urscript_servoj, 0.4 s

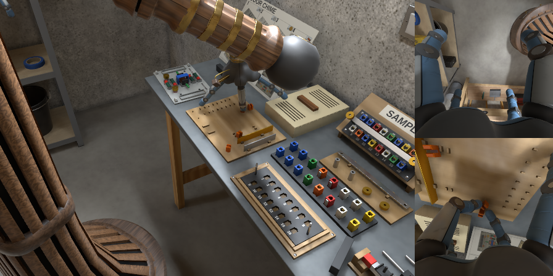R joints 59 63 -110 103 51 -82 21, 612 -298 47, 7 -12 -99, 85 52 -1, 18, tips 0 -19 179, 146 0 157, 0 19 179, -146 0 157. L joints 3 75 94 125 -75 -96 -15, 293 653 277, 0 0 -100, 39 -92 0, 195, tips 0 110 179, 110 0 179, 0 -110 179, -110 0 179. Torso joints 532. Base. Camera -300 -779 788, 61 43 -66, 57 -82 0
servoj([1.0371, 1.0921, -1.9219, 1.7969, 0.8838, -1.4270, 0.3750]) # right
rq_move(231) # right
set_thumb([0.000, -0.019, 0.179]) # right
set_index([0.146, 0.000, 0.157]) # right
set_middle([0.000, 0.019, 0.179]) # right
set_ring([-0.146, 0.000, 0.157]) # right
servoj([0.0477, 1.3046, 1.6347, 2.1874, -1.3132, -1.6725, -0.2635]) # left
rq_move(0) # left
set_thumb([0.000, 0.110, 0.179]) # left
set_index([0.110, 0.000, 0.179]) # left
set_middle([0.000, -0.110, 0.179]) # left
set_ring([-0.110, 0.000, 0.179]) # left
set_torso([0.532])
set_base([0.000, 0.000, 0.0000])

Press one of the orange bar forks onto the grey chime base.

servoj([1.0364, 1.0801, -1.9311, 1.7822, 0.8700, -1.4139, 0.3718]) # right
rq_move(233) # right
set_thumb([0.000, -0.017, 0.179]) # right
set_middle([0.000, 0.018, 0.179]) # right
set_base([0.000, 0.000, -0.0001])
